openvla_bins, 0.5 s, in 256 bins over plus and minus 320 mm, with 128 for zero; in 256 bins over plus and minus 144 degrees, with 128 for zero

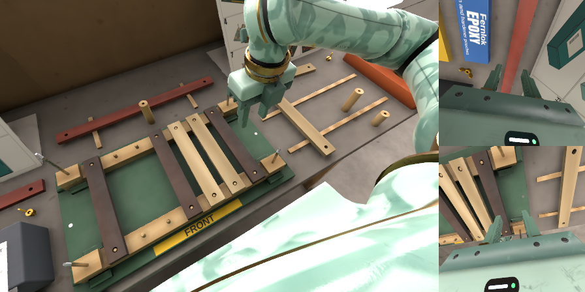R 72 -64 443, -1 51 86, 87 -42 26, 42. L -609 159 374, 0 53 85, -49 -74 46, 42. Base. Head -30 59. Camera 1286, 0 -52 -86

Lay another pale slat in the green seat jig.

173 118 152 128 128 128 98 128 128 128 128 128 128 98 128 128 128 128 128
